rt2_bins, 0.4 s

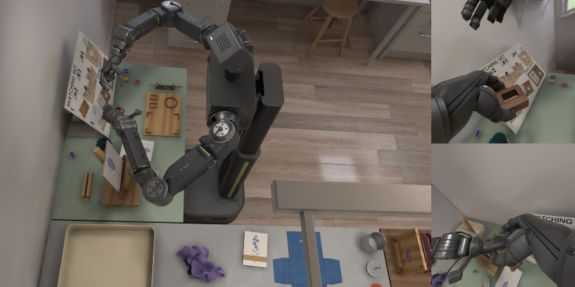R 496 -30 401, -35 79 -51, 94 25 -25, 45, tips 12 10 105, 20 68 105, 5 68 106, -8 34 55, -18 33 50. L 501 4 247, -3 -43 -90, -82 53 -23, 38, tips 13 -13 105, 20 -63 105, 5 -63 105, -8 -36 47, -19 -35 43. Base. Camera 286 855 1712, -13 -44 -89, -99 1 14

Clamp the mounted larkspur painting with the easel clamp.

0 128 128 128 128 128 128 112 128 128 128 128 128 128 128 128 128 128 128 128 128 128 128 141 176 188 129 129 135 183 127 128 128 128 128 128 128 128 128 128 128 128 128 128 128 128 128 128
